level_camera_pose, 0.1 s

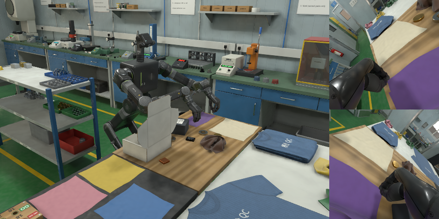R 234 792 1825, 1 100 0, 76 0 -64, 0, tips 13 42 124, 22 49 125, 4 50 125, -13 51 121, -28 52 109. L 387 793 2002, 1 100 0, -76 1 65, 0, tips 13 -45 122, 23 -50 126, 3 -51 126, -13 -50 122, -28 -52 109. Base. Camera 1659, 0 36 93, 100 -1 0
R559698706501600500576500436000t500500500i500500500m500500500r500500500l500500500 L597698750501600500424501565000t500500500i500500500m500500500r500500500l500500500 B500500500

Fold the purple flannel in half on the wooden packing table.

Rt501504499i500502500 Lt501499500i500499500
